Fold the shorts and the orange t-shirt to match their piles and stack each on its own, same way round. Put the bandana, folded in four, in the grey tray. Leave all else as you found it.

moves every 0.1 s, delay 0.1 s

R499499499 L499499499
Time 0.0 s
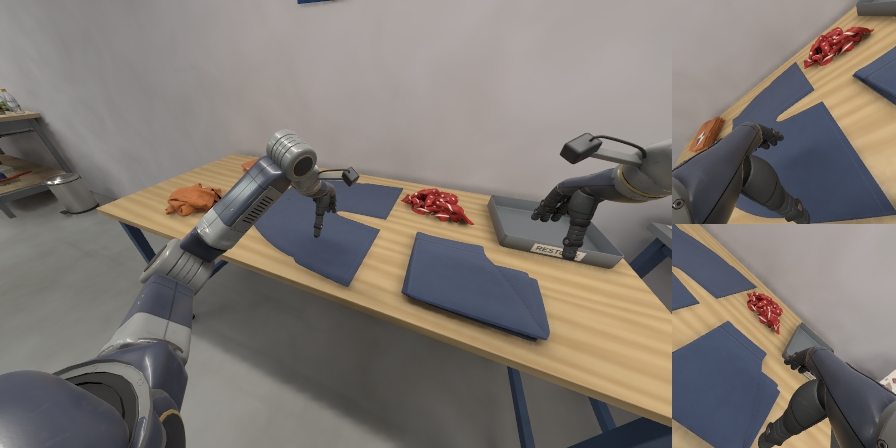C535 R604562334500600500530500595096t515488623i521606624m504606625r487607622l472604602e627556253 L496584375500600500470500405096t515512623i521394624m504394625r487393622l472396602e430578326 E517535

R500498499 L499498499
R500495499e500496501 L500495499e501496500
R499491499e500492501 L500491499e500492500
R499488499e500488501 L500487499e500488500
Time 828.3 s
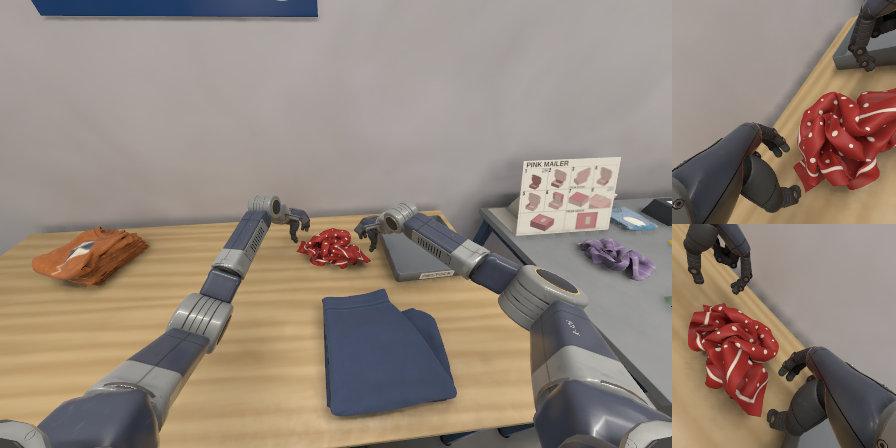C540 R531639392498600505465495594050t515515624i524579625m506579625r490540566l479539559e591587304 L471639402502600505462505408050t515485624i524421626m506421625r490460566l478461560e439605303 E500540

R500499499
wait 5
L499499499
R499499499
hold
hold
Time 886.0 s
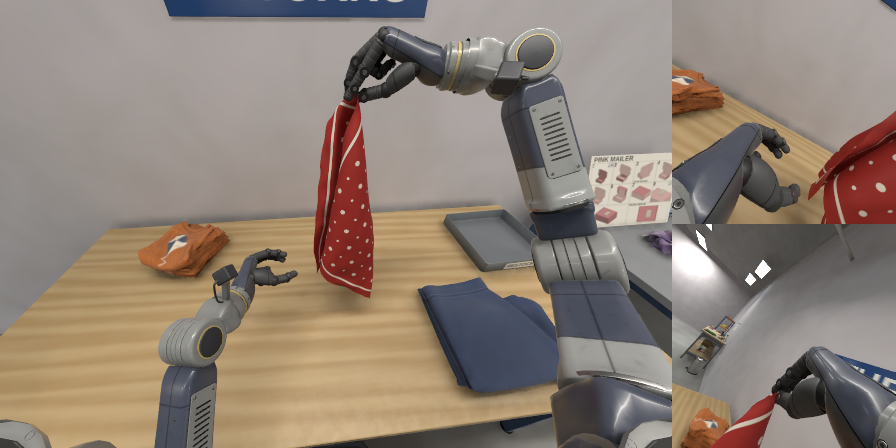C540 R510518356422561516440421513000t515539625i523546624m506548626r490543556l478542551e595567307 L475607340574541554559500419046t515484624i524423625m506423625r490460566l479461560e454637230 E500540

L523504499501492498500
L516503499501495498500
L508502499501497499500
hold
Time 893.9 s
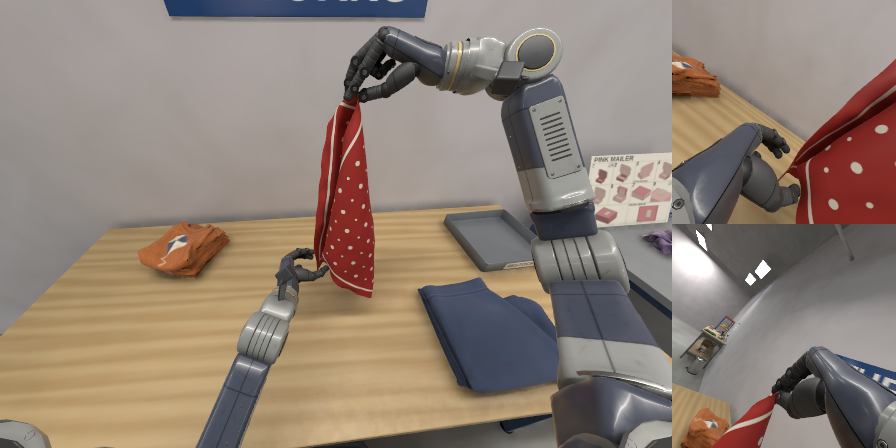C540 R510518356422561516440421513000t516539625i523546624m506548626r490543556l478542551e595567307 L491613348569537562567500426046t515484624i524423625m506423625r490460566l479461560e450637234 E500540

Lt500498500i500502500m500502500
L500500500t500495500i500505500m500505500
L500500501i500505500m500505500
L500499501t500496500i500505500m500505500
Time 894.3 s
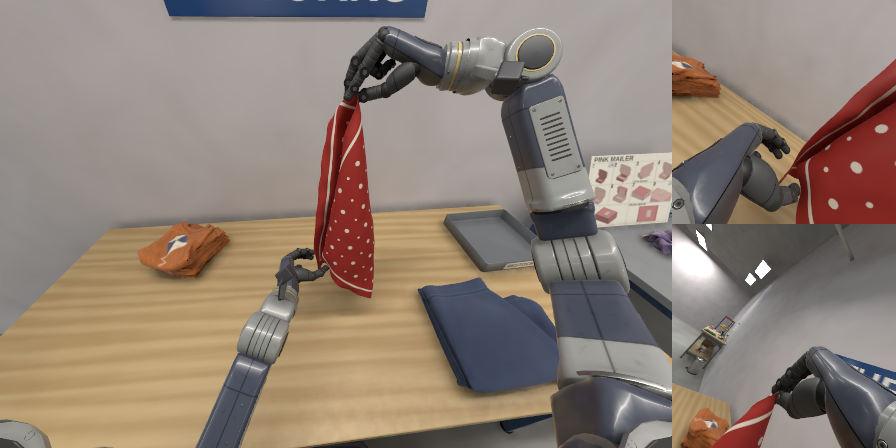C540 R510518356422561516440421513000t516539625i523546624m506548626r490543556l478542551e595567307 L491613348569537562567500426042t515482624i524425626m506425625r490460566l479461560e450637234 E500540

L500499501t500496500i500505500m500505500
L500499501i500505500m500505500
Lt500496500i500505500m500505500
L500500500t500496500i500505500m500505500
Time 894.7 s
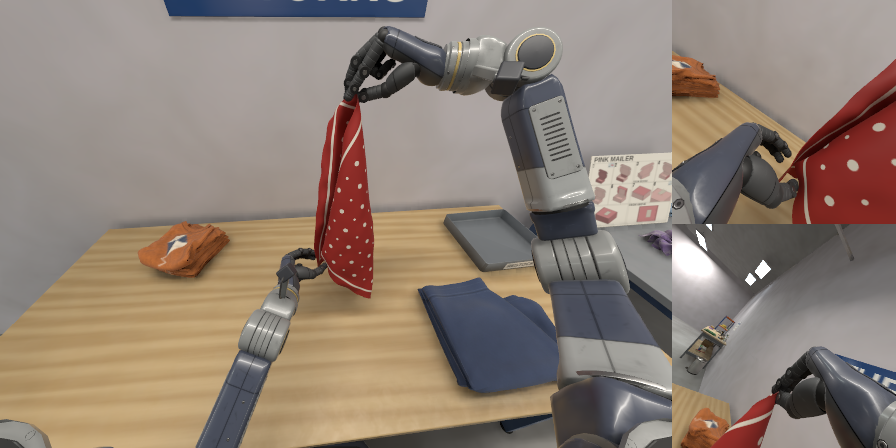C540 R510518356422561516440421513000t516539625i523546624m506548626r490543556l478542551e595567307 L491613349569537562567500426030t515477624i524432626m506432625r490460566l479461560e449637235 E500540

Lt500496500i500506500m500505500
Lt500496500i500506500m500505500
L499499499t500496500i500506500m500505500
Lt500496500i500506500m500505500
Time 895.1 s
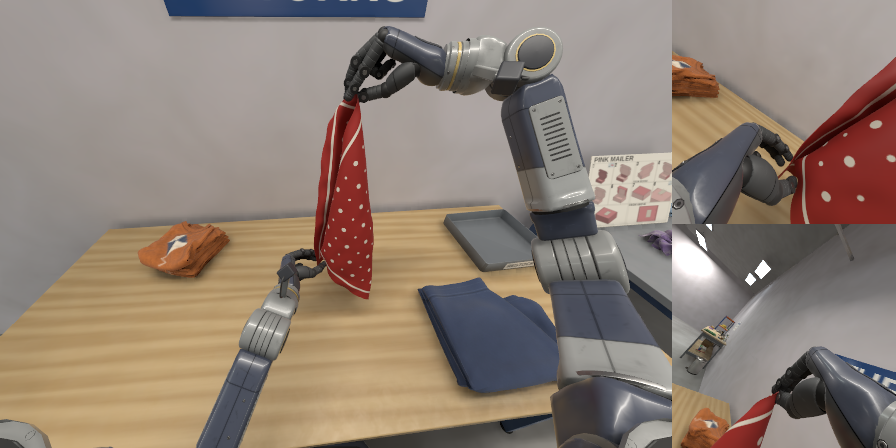C540 R510518356422561516440421513000t516539625i523546624m506548626r490543556l478542551e595567307 L491613349569537562567500426019t515472624i524439626m506438625r490460566l479461560e449637236 E500540

Lt500496500i500506500m500505500
Lt500496500i500506500m500505500
Lt500495500i500506499m500505499
Lt500495500i500507499m500506500
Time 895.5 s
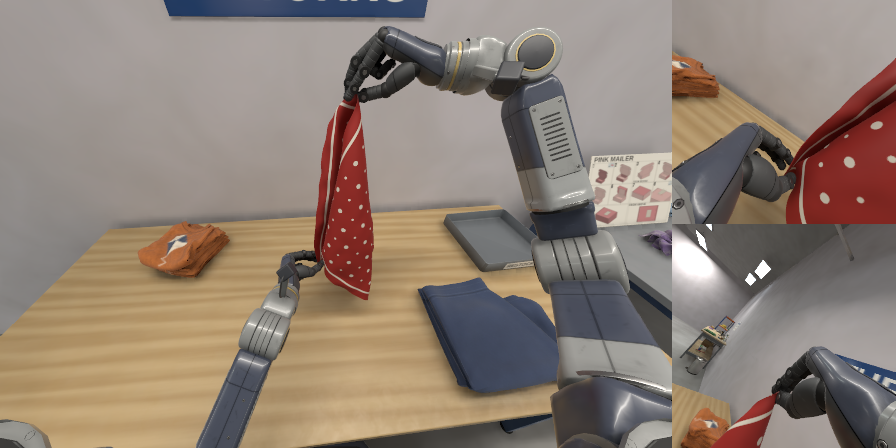C540 R510518356422561516440421513000t516539625i523546624m506548626r490543556l478542551e595567307 L491613349569537562567500426007t515467624i524446626m506444626r490460566l479461560e449637236 E500540

Lt500495500m500505500
Lt500495500m500505500
Lt500493499m500505499
Lt500492499
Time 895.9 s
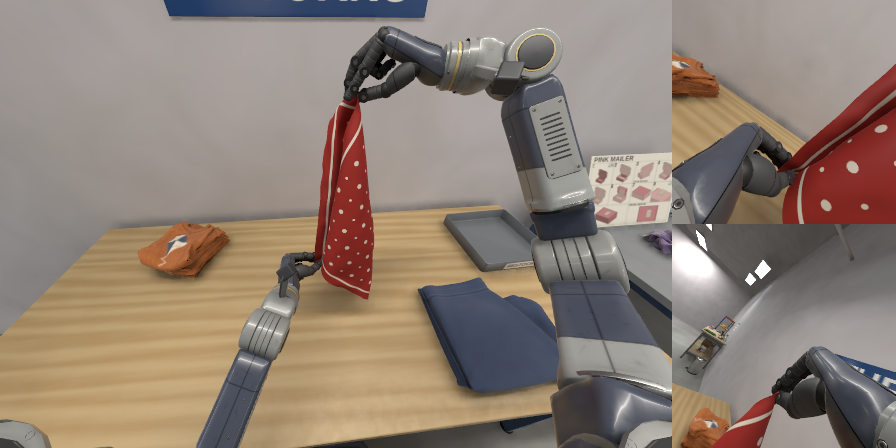C540 R510518356422561516440421513000t516539625i523546624m506548626r490543556l478542551e595567307 L491613349569537562567500426000t515464625i525451625m506449626r490460566l479461560e449637236 E500540

Lt502482494i497508497m499509495r500500498l500500498
Lt504467485i494516493m498516490r500500497
Lt506456475i492522489m497522486r500500497l501500497
Li492521489r500500497
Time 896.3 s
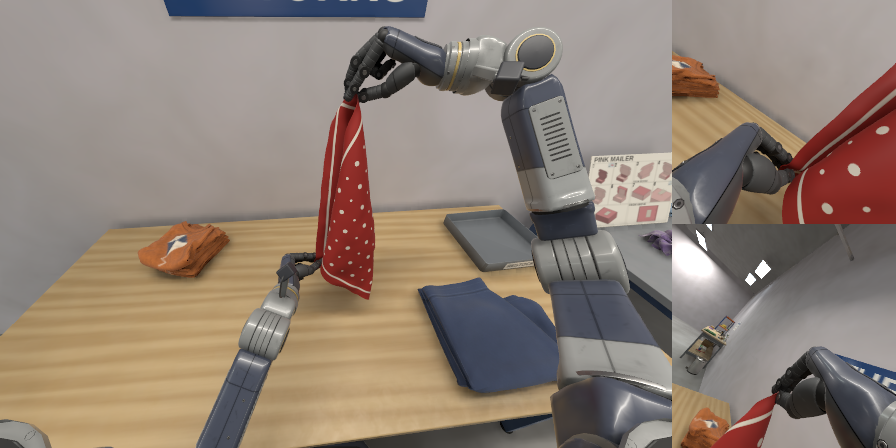C540 R510518356423561516440421513000t516539625i523546624m506548626r490543556l478542551e595567307 L491613349569537562567500426000t514462625i524451625m506451626r490460565l478461559e449637236 E500540

Lr500500497l501499497
Lr500500497
Lm497521486r500500497l500500498
L499501499t507458475r500499497l500500498
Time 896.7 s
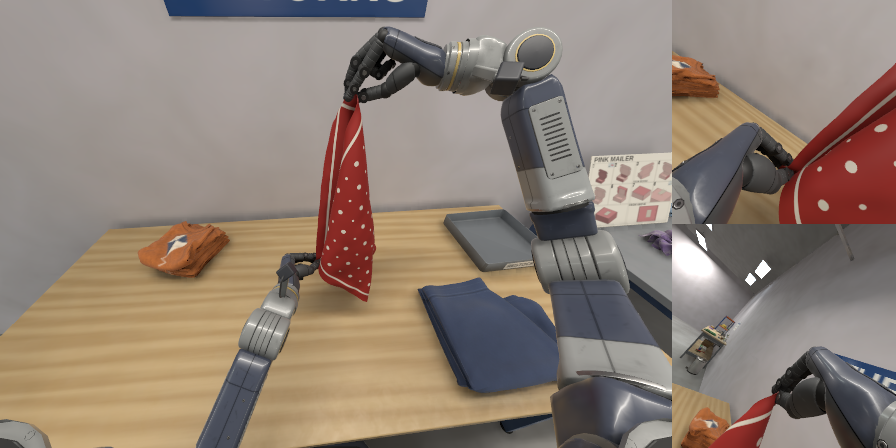C540 R510518356423561516440421513000t516539625i523546624m506548626r490543556l478542551e595567307 L491613349569537562567500426000t514461625i524452625m506452626r490460561l479460555e449637236 E500540

Ll500500498
Lr500499498l500499498
Lr500499498l500499498
L500500499
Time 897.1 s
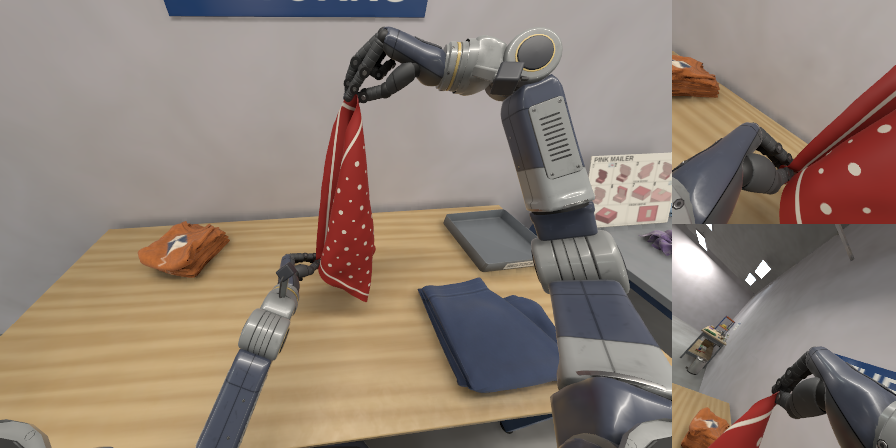C540 R510518356423561516440421513000t516539625i523546624m506548626r490543556l478542551e595567307 L491613349569537562567500426000t514460625i524452625m506452626r490459558l479460553e449637236 E500540

Lt507458476r499499499l500499499
Lr499499499
Lr500499499
Lr500499499
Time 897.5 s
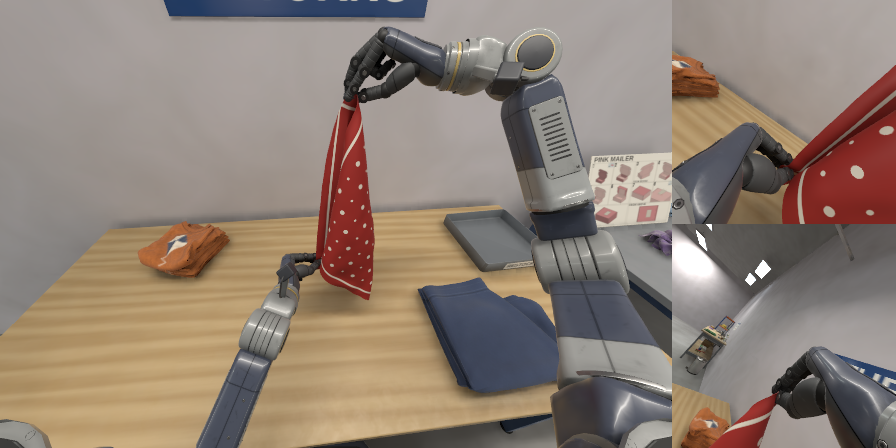C540 R510518356423561516440421513000t516539625i523546624m506548626r490543556l478542551e595567307 L491613349569537562567500426000t514460625i524452625m506452626r490458556l478459551e449637236 E500540

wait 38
R500499498500501499500 L495497499499501502500
R501499498500502499500 L491493500498503504500
R502500498500503500500 L487488500498505506500
R503501498500504500500 L484485500498507508500
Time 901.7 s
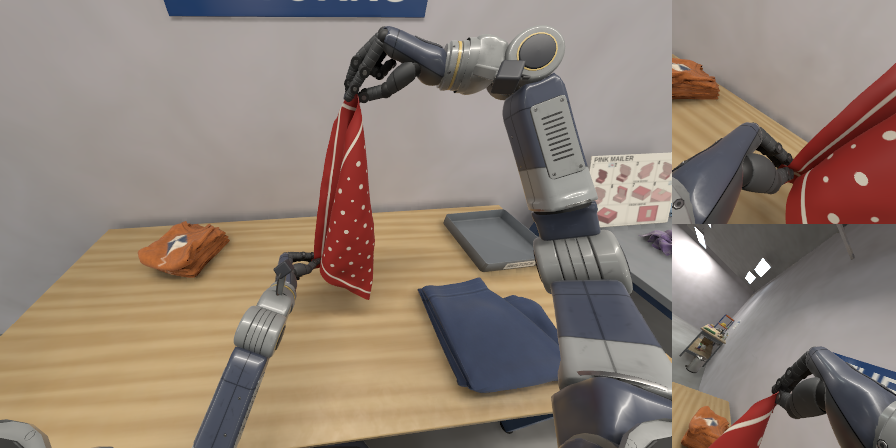C540 R510518356423562517440421514000t516539625i523546624m506548626r490543556l478542551e595566307 L489612349569540560566500425000t514460625i525452625m506452626r490457556l478458551e449638237 E500540

R504501499500504500500 L482484500498507509500
R505501499500504500500 L483484500498507509500
R505502498500504499500 L484484501498507509500
R505502498500505499500 L485483501498507509500
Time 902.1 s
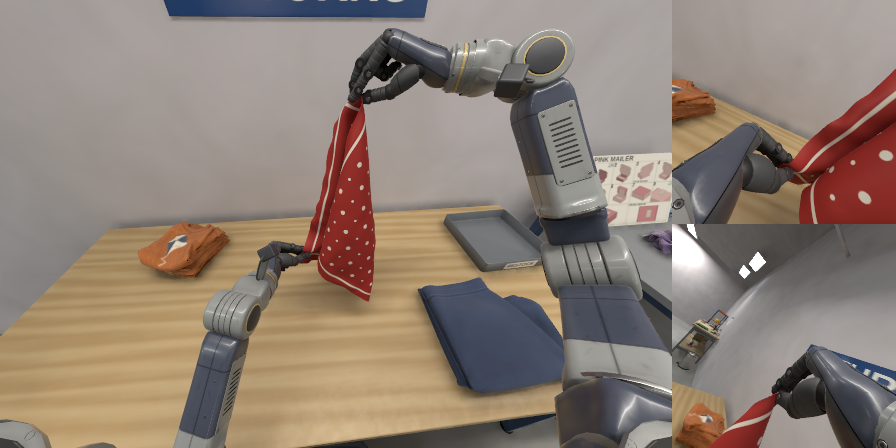C540 R512519356424562522441421517000t516539625i524546624m506548626r490543556l478542551e598567305 L482606349569551552557506418000t514460624i524452625m506452626r490457556l478458551e448638246 E500540

R505502497500507499500 L486483500500506509500
R505503497499507499500e512497491 L486484500502506510500
R506503496499507498500 L487483500502506510500e486493523
R507504496499508498500t505542476 L487483501502506509500
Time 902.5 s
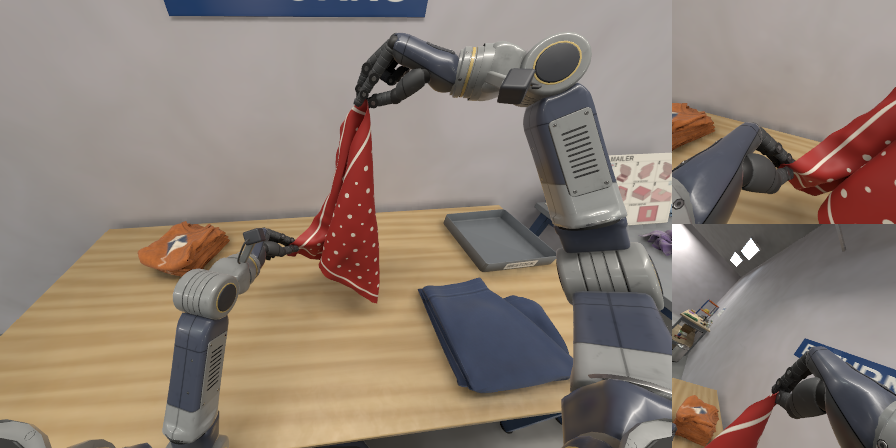C540 R515521356428563528442422523000t516539625i524546624m506548626r490543556l478542551e603567301 L476600349565561545548513413000t514460624i524452625m506452626r490457556l478458551e444636257 E500540

R508506497499508498500 L487484501502506509500
R508506498499508498500 L487483501502506510500
R508507497499508498500 L488483501502506510500
R508507497499508498500 L489483501502506509500
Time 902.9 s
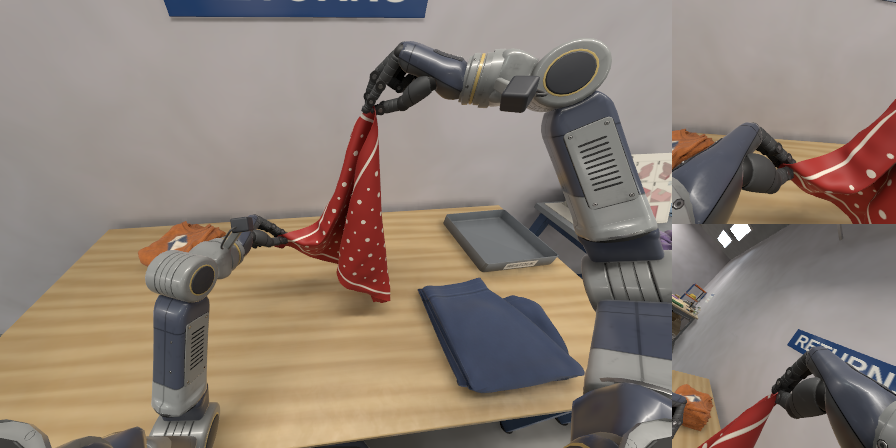C540 R518523355433566536443424532000t516539625i524546624m506548626r490543556l478542551e608566297 L470593350560569541537521410000t514460624i524452625m506452626r490457556l478458551e437632268 E500540

R509508497499507498500 L489482501502506509500
R509508496499507498500e513498486 L489482501502506510500
R509508497499508498500e513495485 L489482501502505510500
R509507497499508498500 L490481501502505509500
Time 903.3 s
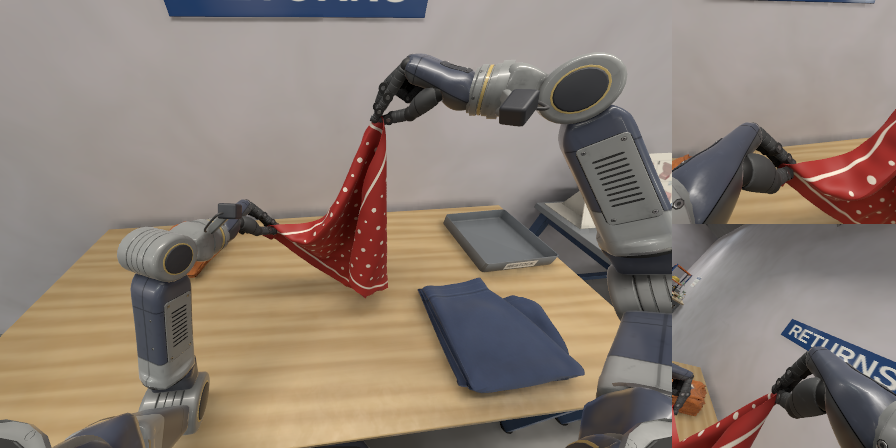C540 R523527355440568542445426539000t516539625i524546624m506548626r490543556l478542551e613565291 L465586351553576538525529408000t514460624i524452625m506452626r490457556l478458551e431626278 E500540

R508507497499508498500 L491481501503506509500
R509508497499509498500 L491481500503506509500
R508508497498510498500 L491480500504504508500
R508508497498510498500 L491480500505503508500
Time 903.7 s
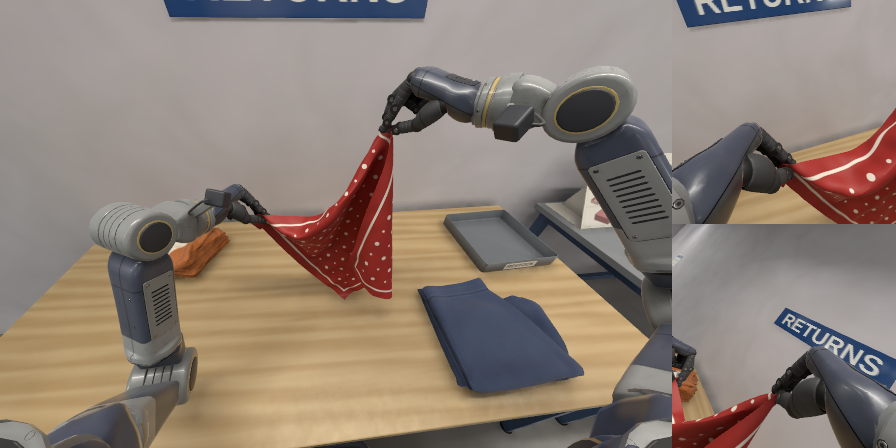C540 R527531354447570548448429547000t516539625i524546624m506548626r490543556l478542551e618563285 L461578352545581537513535407000t514460624i524452625m506452626r490457556l478458551e425619285 E500540

R508508497497510498500 L491479499506503508500
R509508497497511498500e507484486 L492479499506503507500
R509508497497511498500 L492479499506503507500
R509509497497511498500 L492478499506504508500m497520486
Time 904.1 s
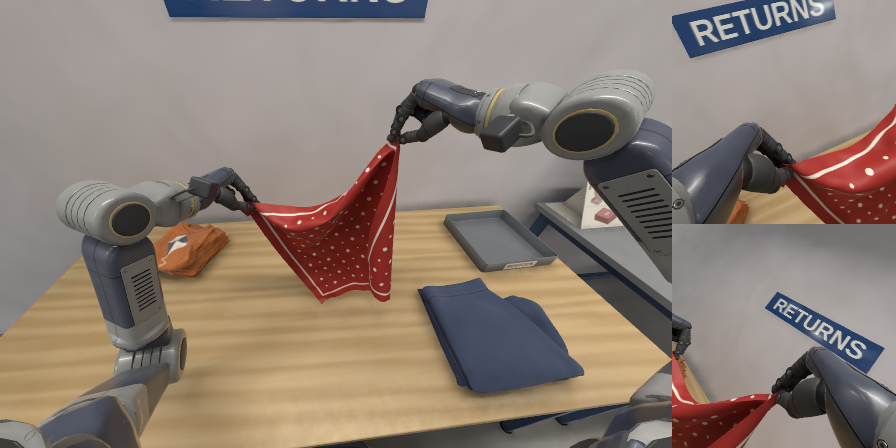C540 R531535354457573553455432558000t516539625i524547625m506547626r490543556l478542551e622558279 L457570352537583541504543410000t514460624i524452625m506452626r490457556l478458551e420612290 E500540

R509509498497511498500 L493477499506504508500
R509509498497511498500 L493477499506503507500
R509509498497511498500e500494498 L493477499506503507500
R509510497498511498500e498501503 L494476499506503507500
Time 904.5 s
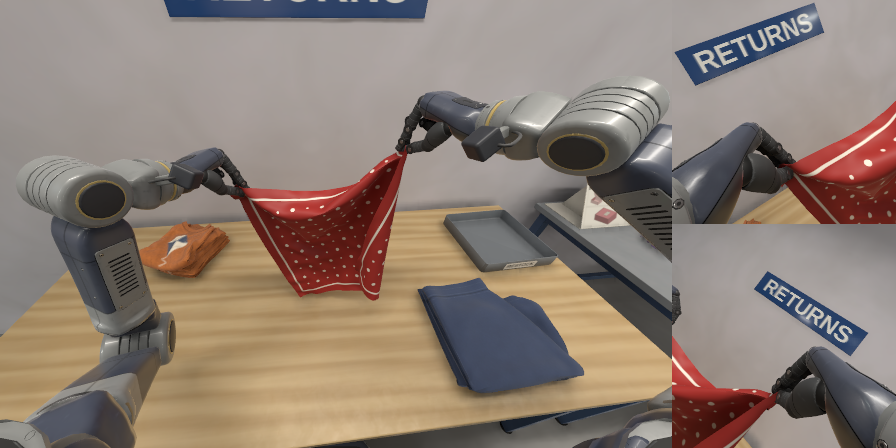C540 R536539354468577556464436568000t516539625i524547625m506547626r490543556l478542551e624553274 L453560353530583547494551414000t514460624i524452625m506453625r490457556l478458551e416605294 E500540

R509510497498511498500e499501503 L494476499506503507500
R509509498497510498500e498501505 L495477499506503507500
R507508498497508498500e497503507 L496481498505503506500
R505505498498506498500e497503507 L497486498504502504500
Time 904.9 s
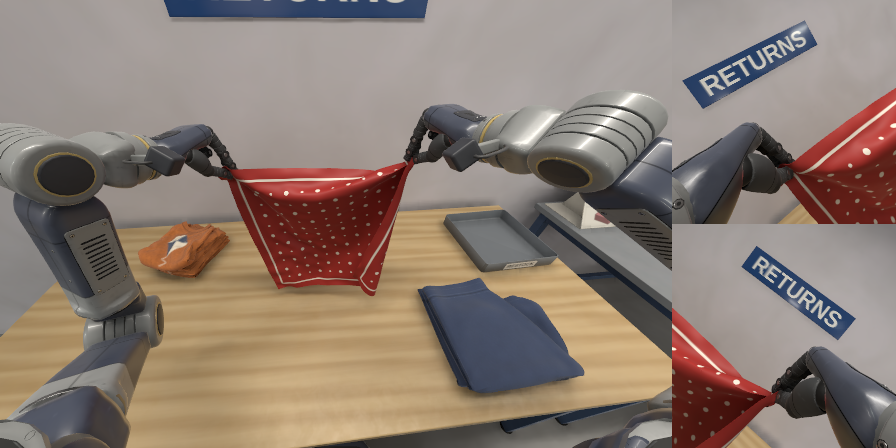C540 R540544353480580557473440575000t516540625i524547625m506547625r490543556l478542551e623553275 L451550353523582553485557419000t514460624i524452625m506453625r490457556l478458551e413596297 E500540

R503502499499504499500 L498492499
L499497499501500501500
R500500498
hold
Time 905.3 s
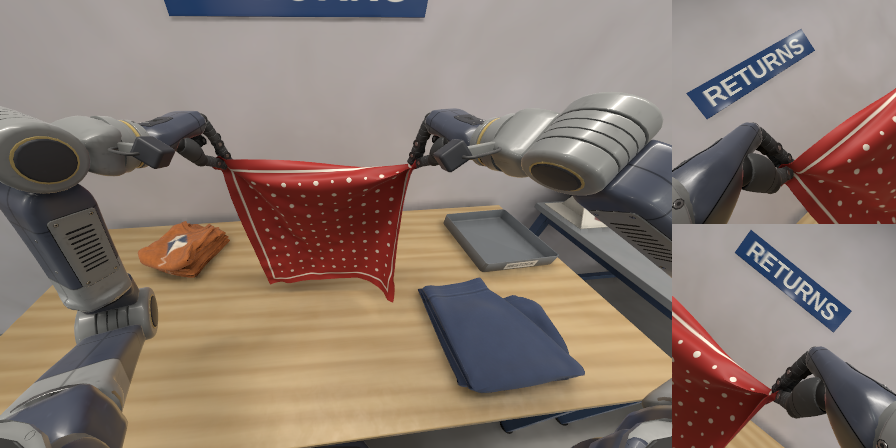C540 R542545353484581556478441578000t517540624i524547625m506547625r490543556l478542551e622554277 L450546353521581555481559421000t514460624i524452625m506453625r490457556l478458551e411593298 E500540

hold
hold
hold
hold
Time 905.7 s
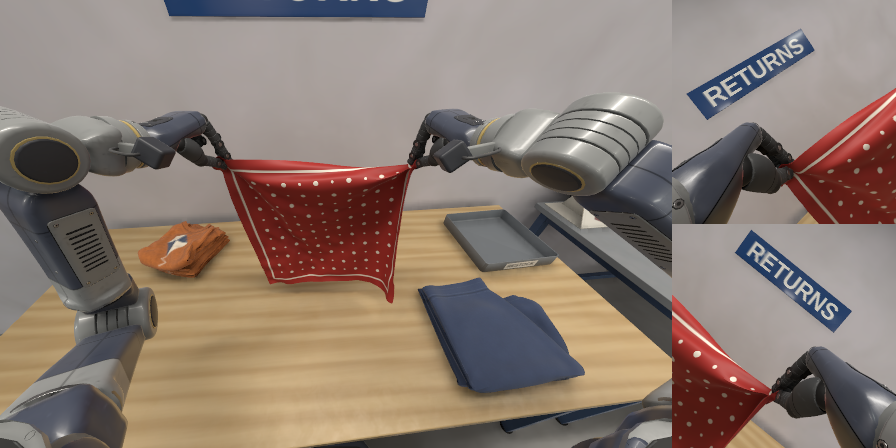C540 R542545353484581556477441578000t517540624i524547625m506547625r490543556l478542551e622553277 L450546353521581555481559421000t514460624i524452625m506453625r490457556l478458551e411593298 E500540

hold
hold
hold
hold
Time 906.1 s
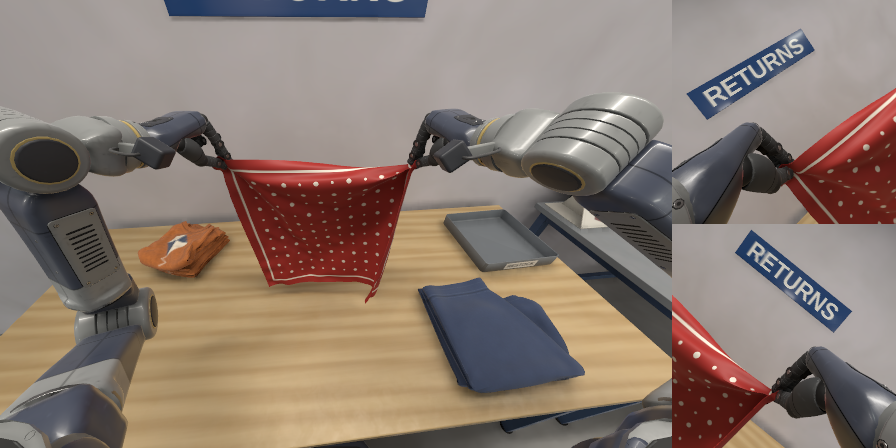C540 R542545353484581556477442578000t517540624i524547625m506547625r490543556l478542551e622553277 L450546353521581555481559421000t514460624i524452625m506453625r490457556l478458551e411593298 E500540

hold
hold
hold
hold
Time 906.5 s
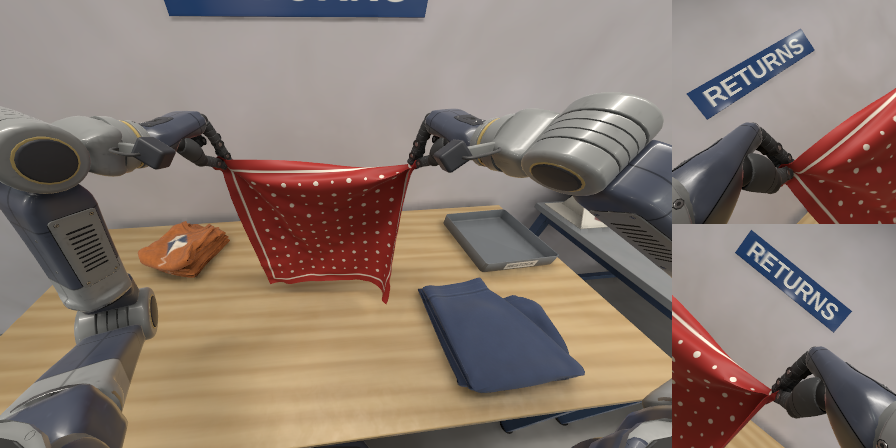C540 R542545353484581556477442578000t517540624i524547625m506547625r490543556l478542551e622553277 L450546353521581555481559421000t514460624i524452625m506453625r490457556l478458551e411593298 E500540

hold
hold
hold
hold
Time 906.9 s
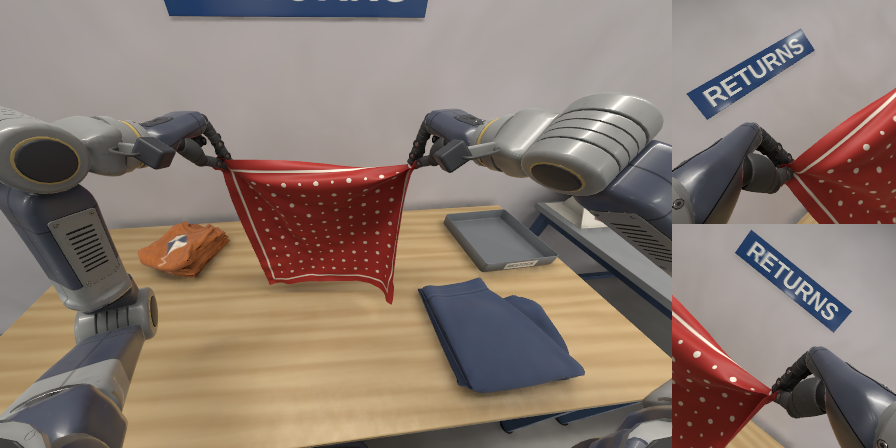C540 R542545353484581556477442578000t517540624i524547625m506547625r490543556l478542551e622553277 L450546353521581555481559421000t514460624i524452625m506453625r490457556l478458551e411593298 E500540

hold
hold
hold
hold
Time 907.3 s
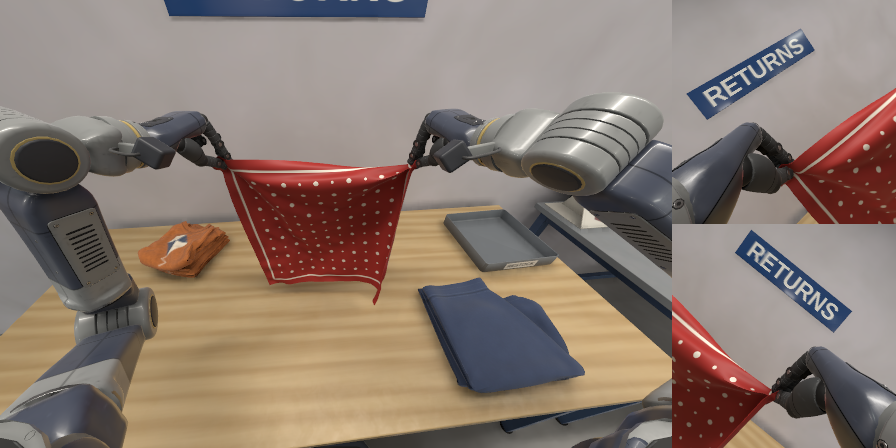C540 R542545353484581556477442578000t517540624i524547625m506547625r490543556l478542551e622553277 L450546353521581555481559421000t514460624i524452625m506453625r490457556l478458551e411593298 E500540

hold
hold
hold
hold
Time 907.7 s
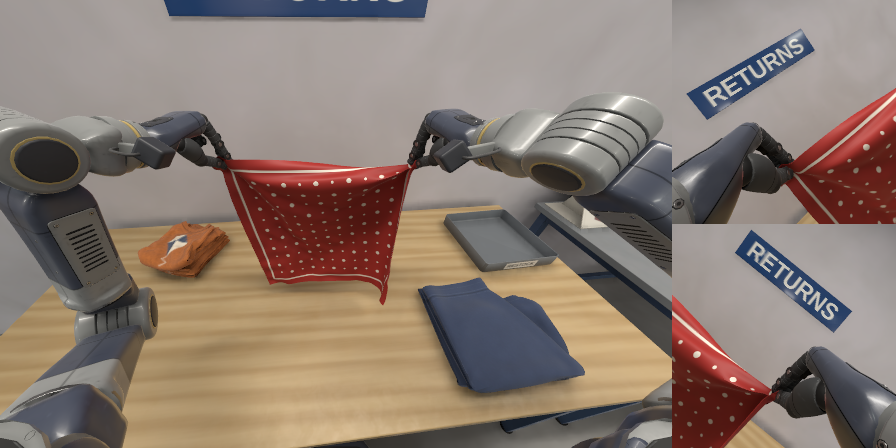C540 R542545353484581556477442578000t517540624i524547625m506547625r490543556l478542551e622553277 L450546353521581555481559421000t514460624i524452625m506453625r490457556l478458551e411593298 E500540

hold
hold
hold
hold
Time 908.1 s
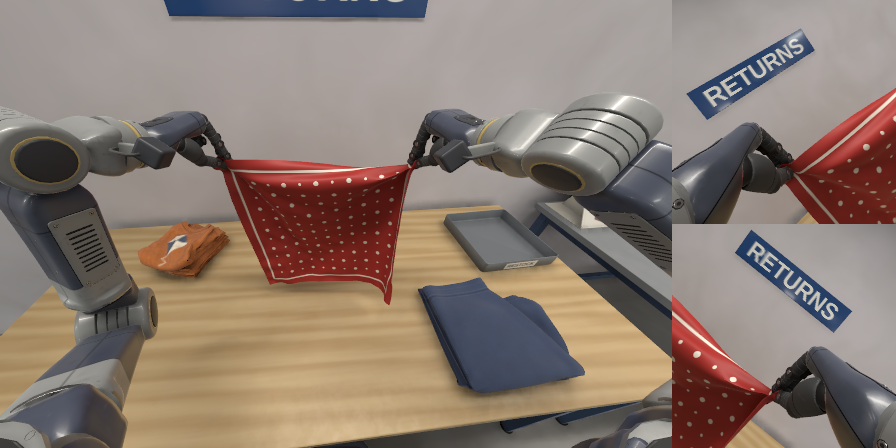C540 R542545353484581556477442578000t517540624i524547625m506547625r490543556l478542551e622553277 L450546353521581555481559421000t514460624i524452625m506453625r490457556l478458551e411593298 E500540

hold
hold
hold
hold
